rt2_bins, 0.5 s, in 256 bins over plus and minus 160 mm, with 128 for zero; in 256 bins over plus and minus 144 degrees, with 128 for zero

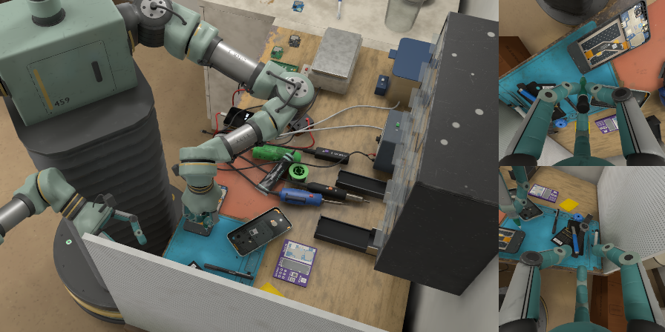R 411 -30 141, 71 50 -50, 49 -86 -15, 36, tips 0 -26 146, 23 13 147, -22 12 146. L 390 158 99, 0 0 -100, -69 72 0, 6, tips 0 14 146, 10 -5 147, -8 -3 146. Base. Camera 1015 -79 1259, -50 29 -82, 48 87 1

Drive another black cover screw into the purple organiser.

0 128 128 128 128 128 128 191 128 128 128 128 128 128 128 128 128 126 129 128 128 128 74 193 128 128 128 128 128 128 128 128 128 128 128 128
